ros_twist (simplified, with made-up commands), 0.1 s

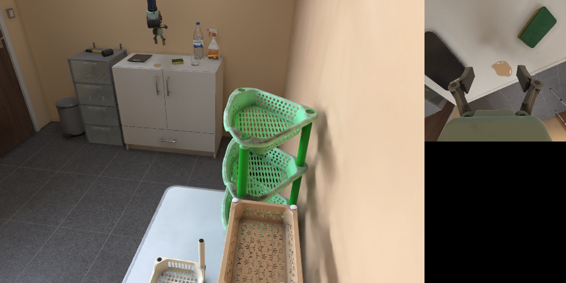R 391 99 160, 6 -6 -100, -47 -88 3, 84. Base. Camera -2172 -802 804, 84 15 -52, 17 -99 0

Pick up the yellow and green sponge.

twist: {linear: {x: -0.014, y: -0.167, z: -0.085}, angular: {x: -0.08, y: -0.14, z: -0.69}}
gripper: {position: 0.082}
cmd_vel: {linear: {x: 0.000, y: 0.000}, angular: {z: 0.00}}
